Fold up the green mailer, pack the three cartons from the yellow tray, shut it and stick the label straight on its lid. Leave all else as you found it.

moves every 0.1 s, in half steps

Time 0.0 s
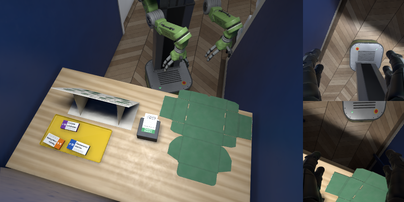C564 R543739431500600500597500523126t518426647i518574647m482574647r482426647e509704494 L615742455500600500403500476126t518574647i518426647m482426647r482574647e603704527

R499500502 L499500502
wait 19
R496502500499500502500
R489504496496500507500
R481508493496500511500
R474514489494498515500
R466516487491498520500
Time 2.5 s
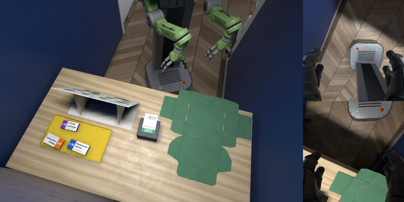C564 R540741430493600497597507524126t518426647i518574647m482574647r482426647e509705495 L615742455500600500403500476126t518574647i518426647m482426647r482574647e603704527

R459516483488498525500e496504507
R452516479487496530500e496502507
R445516475485494533500e496504507
R442512473483492537500e495508509
R437506468480490542500e494508510
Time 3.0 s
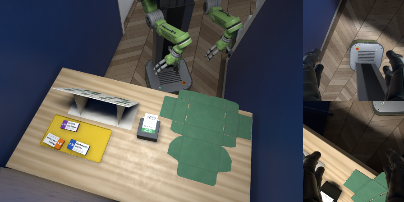C564 R526745423468593485590535525126t518426647i518574647m482574647r482426647e508707496 L615742455500600500403500476126t518574647i518426647m482426647r482574647e603704527

R438500464477488544500e493508512
R441492459475484548500e493510512
R445484455474480549500e490510513
R453474450472476553500e489510515
R466466448469470554500e488510516
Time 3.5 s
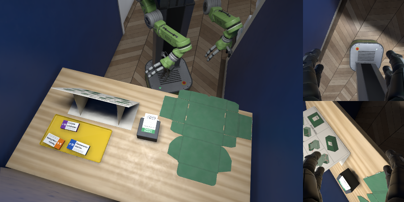C564 R511742411437567460563574525126t518426647i518574647m482574647r482426647e507709499 L615742455500600500403500476126t518574647i518426647m482426647r482574647e603705527

R484458444468464555500e486512517
R503450444469458558500e486512517
R525444445469452561500
R550440450471446566500 L500498500
R575436454475440571500
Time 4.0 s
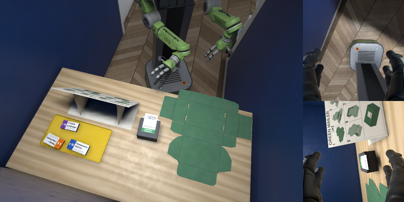C564 R513728395438517423508599515126t518426647i518574647m482574647r482426647e503712503 L615742455500600500403500476126t518574647i518426647m482426647r482574647e603705527

R598436462478438578500
R620436477479438587500
R637440491480440599500
R649450506479446613500
R655466520473454626500
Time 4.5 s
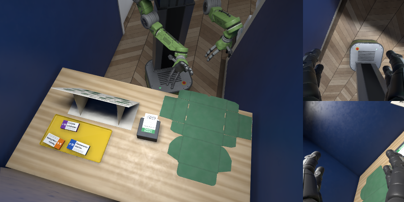C564 R546711389492471405432572484126t518426647i518574647m482574647r482426647e500715505 L615742455500600500403500476126t518574647i518426647m482426647r482574647e603705527

R653486531469462637500
R643516537467472645500
R623544534461480651500
R595572527458486652500
R562590513461492646500
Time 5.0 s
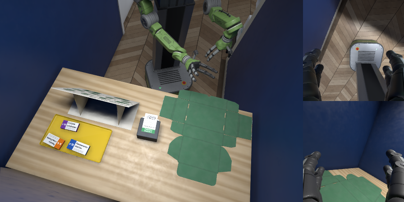C564 R579715397549472417415464462126t518426647i518574647m482574647r482426647e500716506 L615742455500600500403500476126t518574647i518426647m482426647r482574647e603705527

R532596497468498639500
R506588482476500625500
R489570475486500608500
R479552472497500589500
R477532475507496571500
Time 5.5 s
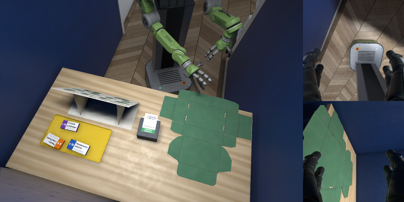C564 R583740393556522420506403477126t518426647i518574647m482574647r482426647e503713504 L615742455500600500403500476126t518574647i518426647m482426647r482574647e603705527

R481516482515492557500
R489502491521488547500
R496496502525484537500
R497490512525478533500
R494486518523474532500
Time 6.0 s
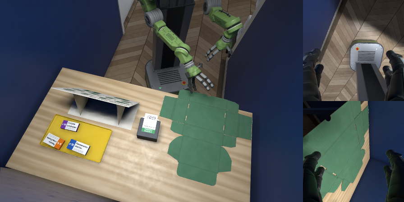C564 R580742391550556433547418467126t518426647i518574647m482574647r482426647e507705498 L615742455500600500403500476126t518574647i518426647m482426647r482574647e603705527

R488486521520472533500
R478486522517470535500
R471488522514470536500
R463488520512470535500
R457488519512470535500
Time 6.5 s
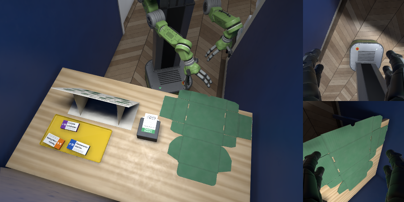C564 R575740397545576453574439472126t518426647i518574647m482574647r482426647e510704493 L615742455500600500403500476126t518574647i518426647m482426647r482574647e603705527

R451486518510470534500
R450484515509472533500
R447484511507474532500
R446482510505474531500
R447480508505474528500
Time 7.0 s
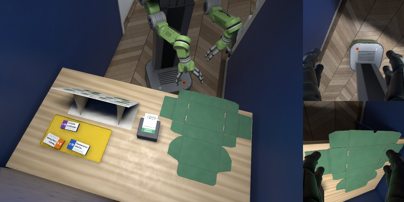C564 R562736401531590468593465491126t518426647i518574647m482574647r482426647e512703487 L615742455500600500403500476126t518574647i518426647m482426647r482574647e603705527

R450480506503476527500
R452480502502480524500
R455480502503482523500
R460480502501482522500
R464480502501484519500
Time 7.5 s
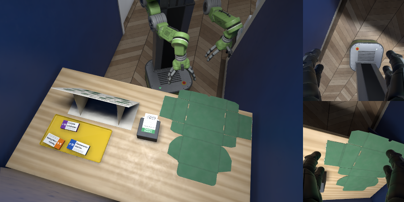C564 R548731402515596475599488512126t518426647i518574647m482574647r482426647e513702483 L615742455500600500403500476126t518574647i518426647m482426647r482574647e603705527

R468482500501486514500
R472486500502488513500
R478488499500490512500
R484490500499494509500
R488492500499496506500
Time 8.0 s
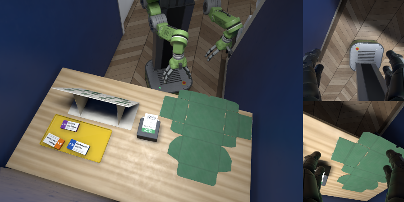C564 R541727402507597477597499522126t518426647i518574647m482574647r482426647e514701481 L615742455500600500403500476126t518574647i518426647m482426647r482574647e603705527

hold
R496498502
hold
Re511544474
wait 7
R500498504
hold
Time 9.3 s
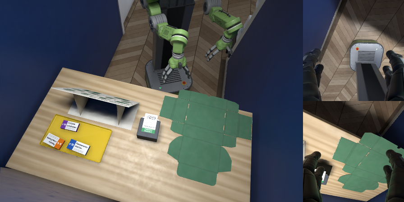C564 R540727402506597476597500523126t518426647i518574647m482574647r482426647e514701481 L615742455500600500403500476126t518574647i518426647m482426647r482574647e603705527

Re511544474
R499498502
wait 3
Rt500501500i500499500m500499500r500501500e500506496 L498494483500532496500t500499500i500501500m500501500r500499500
R499498502500498500500t500507500i500493500m500493500r500507500 L497488466502564492500t500493500i500507500m500507500r500493500
Rt500512500i500488500m500488500r500512500 L497486457503578490500t500488500i500512500m500512500r500488500
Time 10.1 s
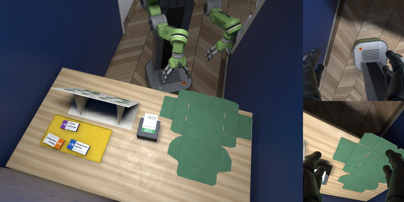C564 R540727402506597476597500524126t518429647i518571647m482571647r482429647e514702481 L615741451503600500400503498126t518571647i518429647m482429647r482571647e604705523

Rt500511500i500489500m500489500r500511500 L496484456502578492500t500489500i500511500m500511500r500489500
Rt500508500i500489500m500489500r500511500 L496486456501578491500t500492500i500511500m500511500r500489500
Rt500506500i500489500m500489500r500511500 L497486457501578491500t500494500i500511500m500511500r500489500
Rt500505500i500489500m500489500r500511500 L497486461501578491500t500495500i500511500m500511500r500489500
Rt500506500i500489500m500489500r500511500 L499484465501578491500t500495500i500511500m500511500r500489500
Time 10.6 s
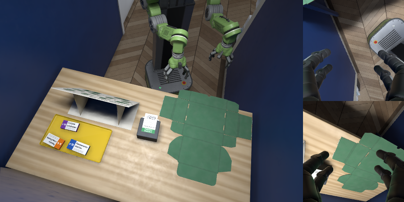C564 R540727402506597477597500524093t518444647i518552647m482552647r482448647e514702481 L615738440511599498423509564093t518556647i518448647m482448647r482552647e604706512

Rt500507500i500489496m500489496r500511496 L501486470501578491500t500493500i500511496m500511496r500489496
Rt500508500i500489492m500489492r500511492 L503484474501578491500t500492500i500511492m500511492r500489492
Rt500508500i500488486m500488486r500512486 L501484478501578491500t500491500i500512486m500512486r500488486
Rt500509496i500489488m500489488r500511488 L503486479502578489500t500491496i500512488m500512488r500488488
Rt500509492i500489492m500490492r500510492 L503486479502578489500t500491492i500511492m500511492r500489492
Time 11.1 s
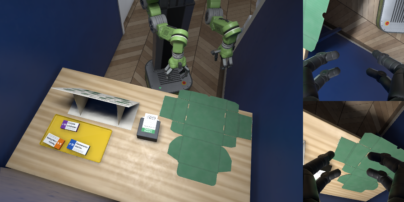C564 R540727402506597477597500524060t518456646i518533634m482532634r482468634e514702481 L616734432515598490484512598060t518544646i518468634m482468634r482532634e604708507

Rt500509489i500490497m500490497r500510497 L503486479503578490500t500491489i500510497m500510497r500490497e500500488
Rt500511488i500494499m500494499r500506499 L503486479502578492500t500489488i500506499m500506499r500494499e501492494
Rt500510492i500495500m500495500r500505500e501504498 L505486480502580492500t500490492i500504500m500504500r500496500e501494494
Rt500508496 L506486482501580491500t500492496e502500492
Rt500506499m500498500r500502500 L506484482502578489500t500492499e504502489
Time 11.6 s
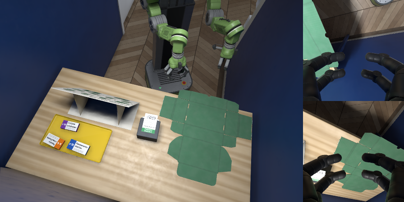C564 R540727402506597476597500524035t518471632i518523631m482523631r482477631e514702481 L617731427513598483546509588036t518529632i518477631m482477631r482523631e605708504

Rt500505500 L506484482502578489500t500497498i500507497m500507497r500493497
Rt500504500 L506486482502580489500t500499500i500501500m500501500r500499500e505496487
L506486482501580491500t500498499i500503499m500503499r500497499
L505486484502574492500t500498500i500497501m500497501r500503501
L503492490501546494500
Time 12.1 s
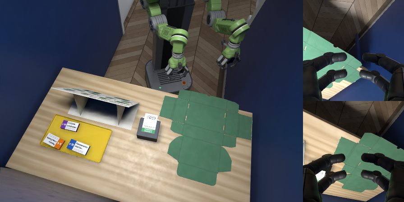C564 R540727402506597477597500524028t518478631i518522631m482522631r482478631e514702481 L618727421506597477595501531026t518522630i518480630m482480630r482520630e606707500

L499496497499518497500
L499498502
hold
hold
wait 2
L500498504
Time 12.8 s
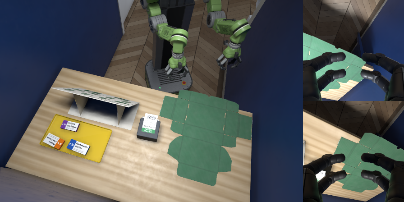C564 R540727402506597477597500524028t518478631i518522631m482522631r482478631e514702481 L618727420506597476597500523028t518522630i518478630m482478630r482522630e607708500

hold
hold
hold
B501501499
B506505494
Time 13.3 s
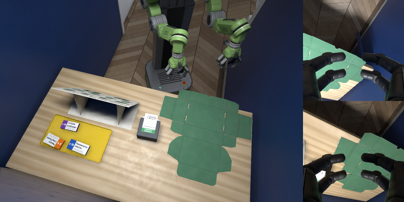C564 R540727402506597477597500524028t518478631i518522631m482522631r482478631e514702481 L618727420506597476597500523028t518522630i518478630m482478630r482522630e607708500

B516512483
B529520470
B540527460
B548533453
R507504492 B551535449
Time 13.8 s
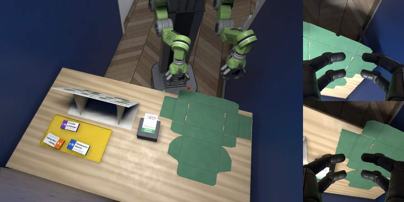C564 R541727389503597476599500511027t518478631i518522631m482522631r482478631e523702472 L620727398503597476599500511028t518522630i518478630m482478630r482522630e617708481

B551535448
B548532451
B542528458
B532522467
B520515479
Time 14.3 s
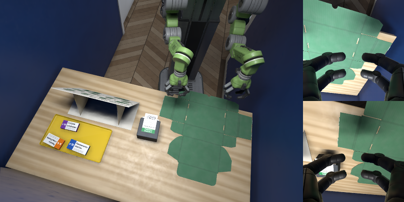C564 R539727373499597476600500496027t518478631i518522631m482522631r482478631e534702458 L619727370499597476600500495028t518522630i518478630m482478630r482522630e629708452

hold
hold
L495494509
hold
hold
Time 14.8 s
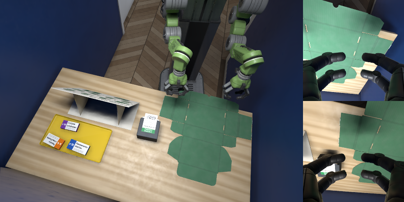C564 R538727374499597476600500495027t518478631i518522631m482522631r482478631e535702457 L618726370499597476600500495028t518522630i518478630m482478630r482522630e629707449

hold
hold
hold
hold
hold
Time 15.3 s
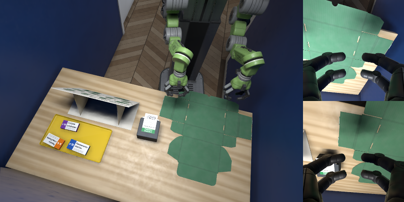C564 R538727374499597476600500495027t518478631i518522631m482522631r482478631e535702457 L618727370499597476600500495028t518522630i518478630m482478630r482522630e629708449

R499504497501504498500 L503502495
R502532476507526488500 L518526457498504496500e500506472
R506560453516548477500 L535550419498506492500e501514450
R506574439519562472500 L545562399497508489500
R503576435518564469500 L547562395495510488500
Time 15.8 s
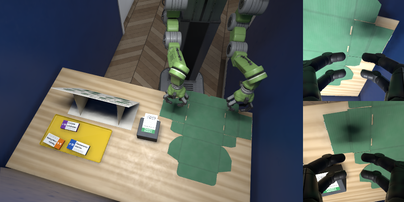C564 R539739364508599486591488461027t518478631i518522631m482522631r482478631e534701448 L625737353503597476599495490028t518522630i518478630m482478630r482522630e630710439

R500576436518564469500 L546560397493510489500
R500576440517564471500 L546558400491508488500
R497576441517564471500 L546558400491508488500
R495580444514558471500 L546560397493510489500
R494582462508538482500 L545562399493510489500
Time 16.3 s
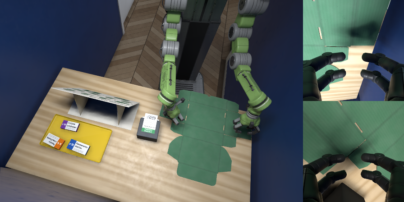C564 R539760348528596494554479418027t518478631i518522631m482522631r482478631e530701430 L638753326510595472597485482028t518522630i518478630m482478630r482522630e632712421

R496580484 L541564406493508489500
R499550497 L525570441
R501518503e501530503 L511574476493502496500e501500487
R500512504 L500564500
R500524507 L500544507
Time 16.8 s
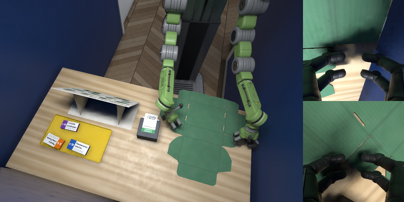C564 R539771347528596493551479417027t518478631i518522631m482522631r482478631e529707429 L642770315513594469596480480028t518522630i518478630m482478630r482522630e633710412

R506520517e499504497 L505520519e502524517
R512508530 L512508535e505532531
R517502542r500499500e508516542 L516504544
R519502548e507522543 L519504548
R518502545 L517504547
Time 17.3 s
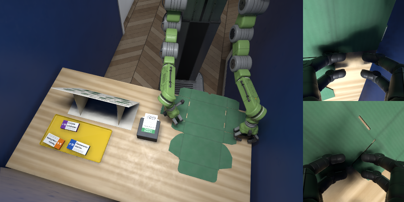C564 R542772356528596492551478417027t518478631i518522631m482522631r482480630e531711436 L645772323513594468596480480027t518522630i518479630m482478630r482522630e634716420

R517502542 L517504547
R517502542r500497502 L518504545i500499502
R516502544 L518504545
R518502545r500496503 L517504547i500498502
R517502542r500495503 L516504544503498499500
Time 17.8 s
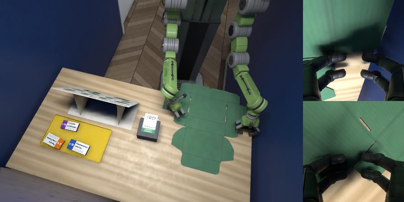C564 R546772366528596492551478417027t518478631i518522631m482522631r482480630e533713447 L649772334513594468596480480026t518522630i518480630m482478630r482522630e635721430

R512504528501498498500 L511504529i500497502
R503500511 L505500512500500500500
R494480499r500495503 L502480497
R491456492500500500500t500497500i500503500m500502500r500493503 L500460496502500501500i500497502
R498436483496496500500t500493500i500507500m500507500r500492500 L476450533508502507500i500499500
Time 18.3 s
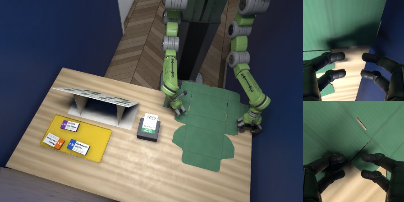C564 R546766367528596492552478417031t518477631i518523631m482523631r482474633e533711449 L650767336512594469596481480029t518522630i518477632m482478630r482522630e636720432

R509434473491488499500r500496499 L451454580517504514500i500501499
R510454455482472499500r500498498 L437460605522506517500e490498545
R506478439470456499500 L435464608522506517500e489494547
R502494429464448498500r500500499 L438476607524504514500e489492551
R499496426463446497500 L439486610525502510500
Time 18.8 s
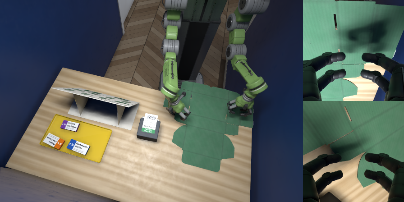C564 R548758352534592482574462445041t518471631i518528631m482529631r482471631e532710441 L634758363499599485597497475028t518522630i518478631m482478630r482522630e633719444

R497496429462446499500 L443498615524502502500
R496496435463450500500 L445506619522500499500
R497496461475468499500 L447510620521500496500
L447512620521500496500
R500498500496498500500 L448512618523500497500
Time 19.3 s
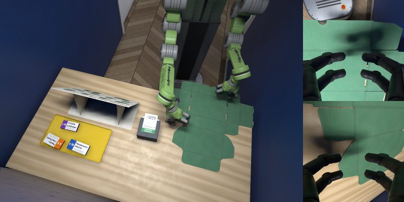C564 R548758341541588475585453477041t518471631i518528631m482529631r482471631e530711433 L620760393502600502597499474028t518522630i518478631m482478630r482522630e632716464

L452512611521500496500
L470508573
L487504530507500500500
hold
hold
